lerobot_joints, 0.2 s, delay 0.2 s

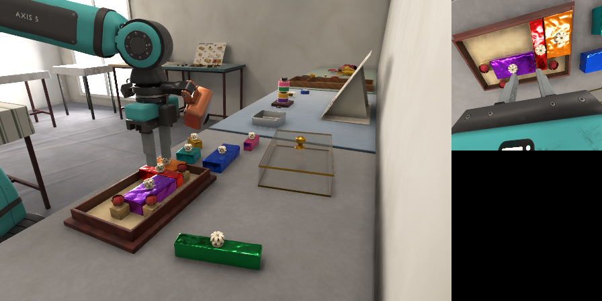R joints -27 -20 124 0 76 23, 404 176 901, 0 0 -100, -8 100 0, 38. Camera 806 -220 1137, -47 79 -38, 86 51 -1
{"j1.pos": -27.4, "j2.pos": -19.8, "j3.pos": 123.9, "j4.pos": -0.3, "j5.pos": 75.7, "j6.pos": 23.1, "grip.pos": 34}

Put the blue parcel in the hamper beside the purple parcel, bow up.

{"j1.pos": -38.7, "j2.pos": -13.3, "j3.pos": 118.6, "j4.pos": -0.1, "j5.pos": 74.6, "j6.pos": 33.1, "grip.pos": 34}
